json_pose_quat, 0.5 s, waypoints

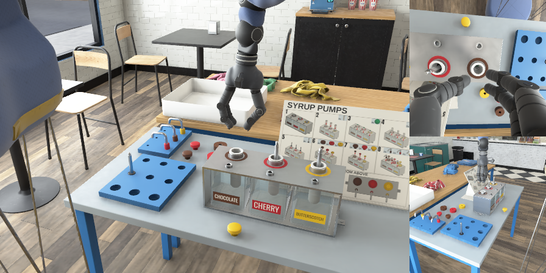R 545 -489 265, -7 7 -100, 14 99 6, 27, tips 0 -26 176, 15 24 178, -15 24 178. Base. Camera -485 -648 727, 87 23 -44, 24 -97 -2
{"arm": {"position": [0.545, -0.489, 0.265], "rotation": [0.037, -0.071, -0.996, -0.033], "gripper": 0.027, "thumb": [0.000, -0.026, 0.176], "index": [0.015, 0.024, 0.178], "middle": [-0.015, 0.024, 0.178]}, "base": [0.000, 0.000, 0.000]}

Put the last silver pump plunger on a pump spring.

{"arm": {"position": [0.562, -0.296, 0.235], "rotation": [0.033, -0.072, -0.996, -0.033], "thumb": [0.000, -0.025, 0.176], "index": [0.015, 0.025, 0.178], "middle": [-0.015, 0.024, 0.177]}}
